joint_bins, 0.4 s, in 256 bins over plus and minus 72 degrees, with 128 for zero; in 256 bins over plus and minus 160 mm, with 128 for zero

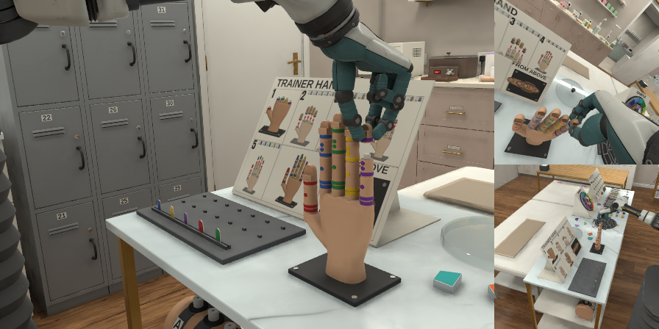R joints 18 59 68 62 -56 -6, 469 -649 226, 7 4 -100, 97 -23 5, 8, tips 14 36 124, 24 59 126, 6 58 125, -10 43 56, -22 41 51. Torso joints 453. Base. Camera -3 -1021 331, 58 78 -24, 79 -61 -5

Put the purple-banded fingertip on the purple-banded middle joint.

130 125 124 126 127 125 0 128 128 128 128 128 128 128 128 128 128 128 128 128 128 128 128 128 128 128
